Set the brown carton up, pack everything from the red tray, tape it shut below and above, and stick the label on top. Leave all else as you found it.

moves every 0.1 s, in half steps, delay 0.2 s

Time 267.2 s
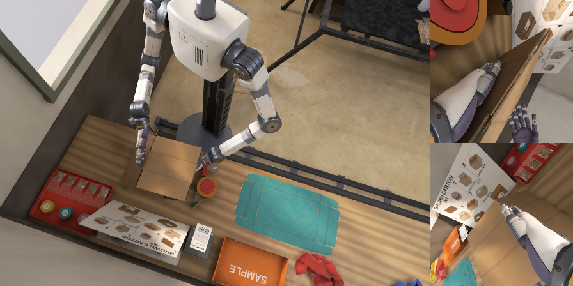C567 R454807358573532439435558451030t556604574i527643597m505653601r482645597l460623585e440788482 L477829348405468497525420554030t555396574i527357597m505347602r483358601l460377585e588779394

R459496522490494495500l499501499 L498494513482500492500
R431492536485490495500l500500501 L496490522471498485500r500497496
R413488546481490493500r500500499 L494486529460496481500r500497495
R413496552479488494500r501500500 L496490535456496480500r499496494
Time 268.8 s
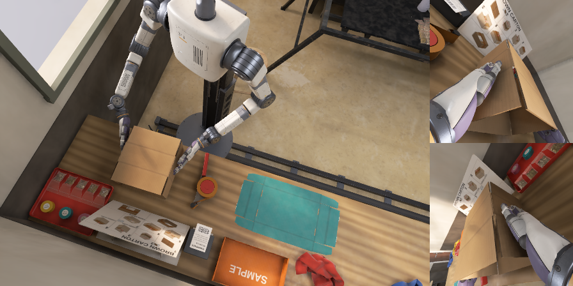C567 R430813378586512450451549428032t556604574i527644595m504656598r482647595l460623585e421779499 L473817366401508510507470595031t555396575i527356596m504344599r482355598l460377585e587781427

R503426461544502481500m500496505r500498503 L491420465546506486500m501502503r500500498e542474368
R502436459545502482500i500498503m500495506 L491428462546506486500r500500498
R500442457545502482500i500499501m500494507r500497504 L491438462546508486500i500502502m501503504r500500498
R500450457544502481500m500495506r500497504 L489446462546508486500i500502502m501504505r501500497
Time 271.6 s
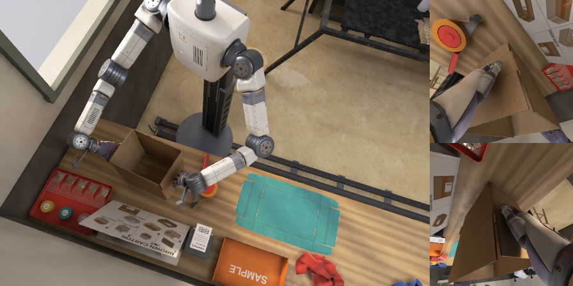C567 R422797349594522473487594531027t556604574i527641599m504649606r482645598l460623585e409748432 L470795332416523549477403506026t555396575i526357597m505355610r482357600l460377585e573763357

R506432574439442521500m500504495 L548428540448558526500m500492492
R510432573439440521500m500505494 L545428540448560526500m500491491r500499499
R506440566439440521500 L541436536448560526500
R503450561437440522500 L538448528447562527500
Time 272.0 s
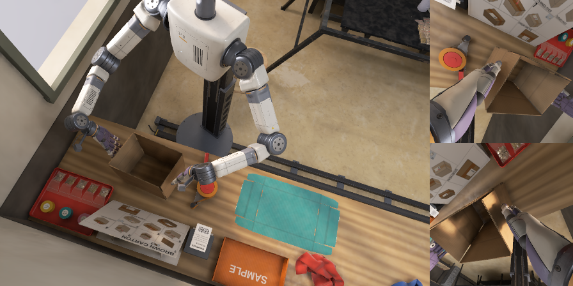C567 R423783365595531501470593481029t556604574i527643597m504652603r482645598l460623585e397752452 L480781341436532570505411545028t555396575i526357597m505350605r482355598l460377585e585756357

R496466551439442521500 L530470522448560526500
R489480546439440521500 L523486514448560526500
R487490540439440521500 L518498508448560526500
R486494539439440521500 L517502507448560526500
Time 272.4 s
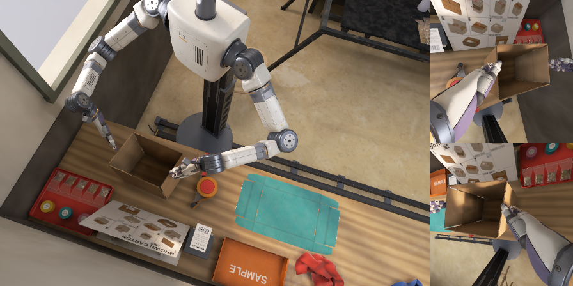C567 R422776378583552522477567430030t556604574i527643597m504653602r482645598l460623585e392752466 L488774346462552576545438565030t555396575i526357597m505347602r482355597l460377585e593751357

R486498536437440522500 L512506505448560529500
R487504527437442522500 L504512502447560530500
R484518506436442521500 L488524489447558533500
R480534483436444518500 L469540474447558540500
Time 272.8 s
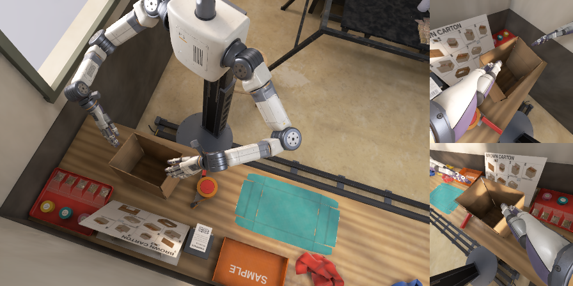C567 R418777385561575524507525404030t556604574i527643597m504653602r482645598l460623585e392754476 L491776347481574564581476553030t555396575i526357597m505347602r482355597l460377585e596750359

R477544467436446518500 L455552463447558543500
R479550463436446518500 L452556460447556543500
R479550463433444518500 L453556461447558543500
R478550466433444518500 L455558463446558544500
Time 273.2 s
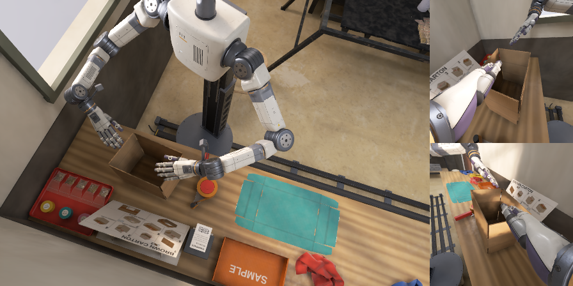C567 R413786379544590506546483413030t556604574i527643597m504653602r482645598l460623585e396759474 L483786339478589540597517515030t555396575i526357597m505347602r482355597l460377585e587760361

R480542470441454517500 L461548467453550540500
R485532476455464512500 L471538475464538531500
R491520487472478508500 L481524484476524518500
R496508495488492505500 L493510492490510506500
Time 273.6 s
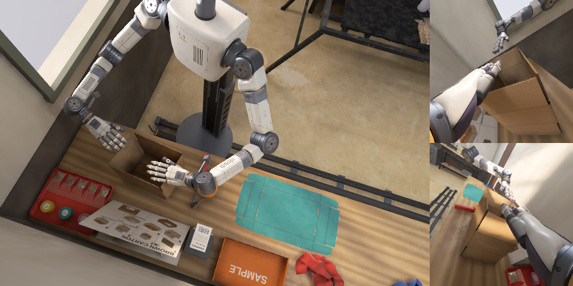C567 R409795372537591481574459447030t556604574i527643597m504653602r482645598l460623585e401763465 L474797331463591520586542470030t555396575i526357597m505347602r482355597l460377585e574767362

R500500500497498503500
R501498502 L501498502
hold
R499506496500502500500 L500504500500502500500
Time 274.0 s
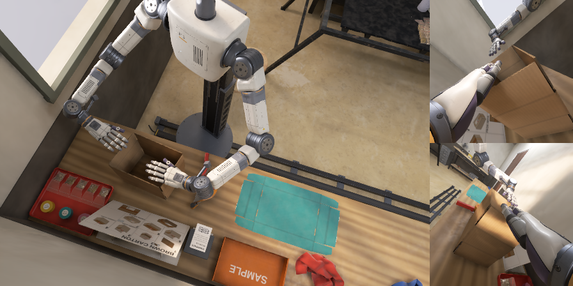C567 R408796371536591477577457452030t556604574i527643597m504653602r482645598l460623585e401763464 L473798330461590517583543464030t555396575i526357597m505347602r482355597l460377585e572768362

R500514487500506500500 L503512500500506500500
R501522486500508500500 L501522502500508500500
R505530490 L498530501
R512528492 L493528501
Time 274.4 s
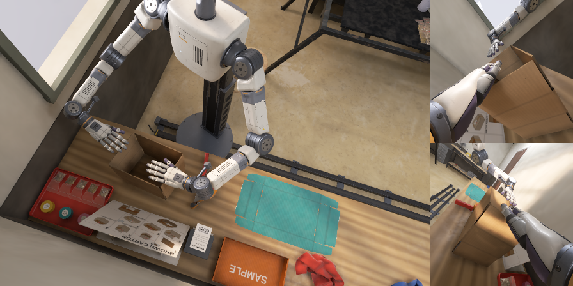C567 R408798369535591476575457449030t556604574i527643597m504653602r482645598l460623585e402763464 L473800330462590518582543461030t555396575i526357597m505347602r482355597l460377585e571768362

R519520491 L487518503
R528516489 L483516502500498500500
R535516488503498500500 L482518497
R539522484503496500500 L482518497500498500500
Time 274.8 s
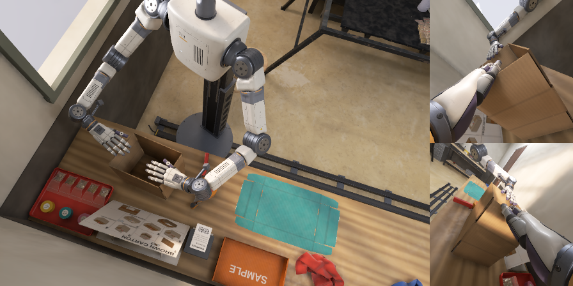C567 R412803367535590475575457449030t556604574i527643597m504653602r482645598l459624584e405765463 L470803331461590519582543462029t555396574i526357597m505347602r482355597l460377585e568769362

R541528480t501500500 L485518497
R541538480r500499501e515512490 L486518499500498500500
R538546480t499500501r500499501l502497504 L487518500
R529546485t500499502r500499501 L490516501
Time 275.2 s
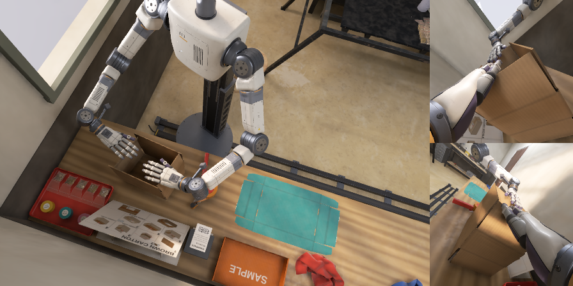C567 R421806364536590476575456450029t556605573i527644597m504653602r482646596l459626581e408768460 L467803331461590518582544463029t556396574i526357597m505347602r482355597l460377585e566770362

R519542491r500499501l503496505 L492516499
R506534498l503495506
Lt498500502
Rt501498502r501498501
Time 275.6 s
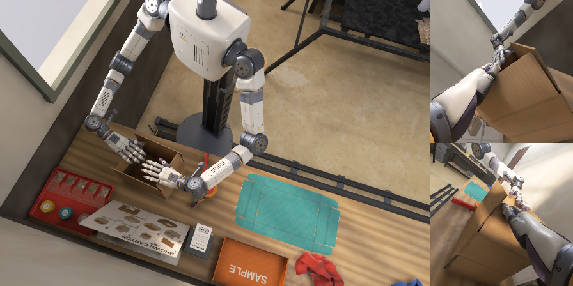C567 R426811361536590476575457451029t555605573i527644596m504653602r482646596l460626581e411769458 L466804332460590518582544463029t556396574i526357597m505347602r482355597l460377585e565770362

Rt501498502i500498502l501494507
Rr500498501 Lt500501502
R487516506504502502500r500500501l501494508 L496516495
R479516513505502506500t500499502l501493508 L495516497
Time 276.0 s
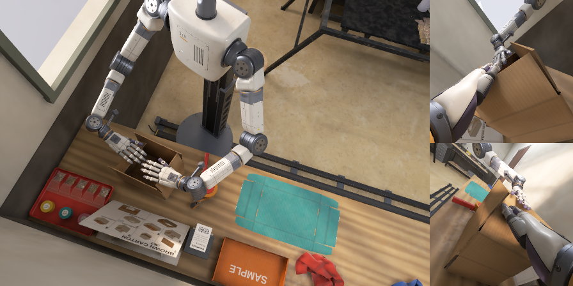C567 R426812361536590476576457451030t556604574i527643597m504653602r483644598l461626581e411769458 L466804332460590518582544463029t556396574i526357597m505347602r482355597l460377585e565770362

R467516523510502512500r500500501l501492509 L493518498t500501501
R454518532516502515500t499501500r500499501l500491510 L492520499
R448516534521502524500t499501499i501498503l500492508 L487524503t499500501
R445514531530502538500i500497504l500498502 L481530509500500500500t499501501
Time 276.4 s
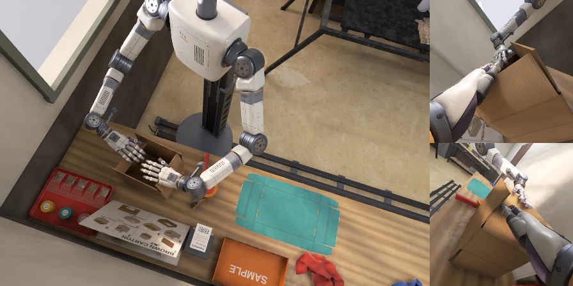C567 R422812365529593479578464449033t556603576i527646593m505655599r483648593l461620589e408768461 L465804332460590518582544463030t555396574i526357597m505347602r482355597l460377585e564771362

R450506525534502542500t500501499i500493508r499496505l499504496 L474540512
R465498514530502540500i500495506m499495507r500497503l499506494 L468550515
R481498506524500534500i500496505m499494508 L468560515500500503500t500501502
R491500502519500526500t501500500m499493509 L474564512t502501502
